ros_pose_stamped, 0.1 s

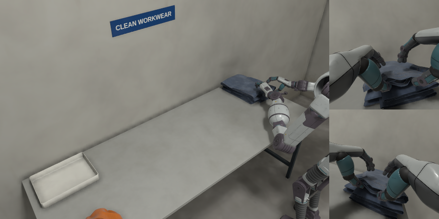R 671 -245 913, 59 44 -68, 75 1 66, 66, tips 21 14 153, 29 100 154, 6 101 154. L 695 -159 912, 60 -42 -68, -76 -3 -65, 66, tips 21 -14 153, 30 -100 155, 6 -101 154. Base. Camera -443 1646 2176, 67 -46 -58, -60 -80 -4
right_pose: {position: {x: 0.6709, y: -0.2452, z: 0.9128}, orientation: {x: 0.587, y: 0.703, z: 0.390, w: 0.095}}
right_gripper: {position: 0.0655}
right_thumb: {thumb_x: 0.0212, thumb_y: 0.0144, thumb_z: 0.1532}
right_index: {index_x: 0.0294, index_y: 0.0999, index_z: 0.1544}
right_middle: {middle_x: 0.0057, middle_y: 0.1008, middle_z: 0.1544}
left_pose: {position: {x: 0.6954, y: -0.1585, z: 0.9116}, orientation: {x: -0.603, y: 0.690, z: -0.387, w: 0.099}}
left_gripper: {position: 0.0664}
left_thumb: {thumb_x: 0.0207, thumb_y: -0.0136, thumb_z: 0.1534}
left_index: {index_x: 0.0299, index_y: -0.1004, index_z: 0.1549}
left_middle: {middle_x: 0.0060, middle_y: -0.1005, middle_z: 0.1541}
base: {forward: 0.0000, left: 0.0000, turn_left: 0.000}

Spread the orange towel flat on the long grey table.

right_pose: {position: {x: 0.6590, y: -0.2455, z: 0.9164}, orientation: {x: 0.587, y: 0.704, z: 0.390, w: 0.095}}
right_gripper: {position: 0.0642}
right_thumb: {thumb_x: 0.0215, thumb_y: 0.0154, thumb_z: 0.1532}
right_index: {index_x: 0.0297, index_y: 0.1005, index_z: 0.1543}
right_middle: {middle_x: 0.0056, middle_y: 0.1010, middle_z: 0.1547}
left_pose: {position: {x: 0.6827, y: -0.1590, z: 0.9152}, orientation: {x: -0.603, y: 0.691, z: -0.387, w: 0.099}}
left_gripper: {position: 0.0642}
left_thumb: {thumb_x: 0.0215, thumb_y: -0.0155, thumb_z: 0.1535}
left_index: {index_x: 0.0299, index_y: -0.1008, index_z: 0.1549}
left_middle: {middle_x: 0.0058, middle_y: -0.1009, middle_z: 0.1541}
base: {forward: 0.0000, left: -0.0001, turn_left: 0.000}
